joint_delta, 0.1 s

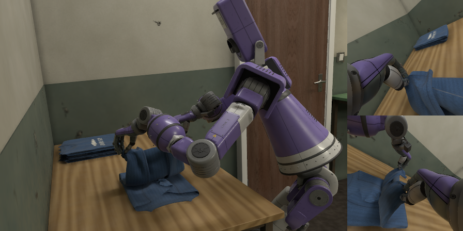R joints 85 9 -78 128 12 -99 68, 403 133 981, 28 14 -95, 85 42 31, 0, tips 19 42 123, 21 58 126, 4 54 125, -13 50 121. L joints 54 53 -20 114 39 -64 28, 573 272 967, 29 -4 -96, -95 11 -29, 0, tips 16 -43 122, 20 -58 125, 4 -58 125, -13 -53 122. Torso joints 425. Base. Camera -104 1280 1361, 40 -89 -21, -92 -39 -7

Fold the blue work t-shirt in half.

R509525523512490487502500t499517493i499485494m501496498r500501500 L542467478477494507474500t501487494i500511496m500506497r500500500 B500500500
